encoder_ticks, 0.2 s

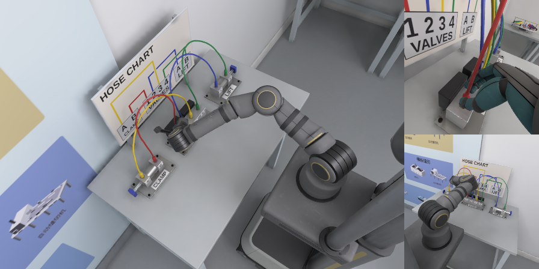R joints 18 73 64 81 69 -86 -20, 619 78 103, 49 5 -87, 9 -100 -1, 18, tips 13 25 104, 20 55 105, 5 55 105. Torso joints 580. Base. Camera 110 510 1152, 33 -38 -86, -82 -56 -7
2252,2876,2773,2971,2834,1073,1826,18,13,25,104,20,55,105,5,55,105,580,0,0,2048

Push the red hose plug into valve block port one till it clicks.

2253,2876,2773,2971,2833,1074,1825,10,13,28,105,19,51,105,6,51,105,580,0,0,2048
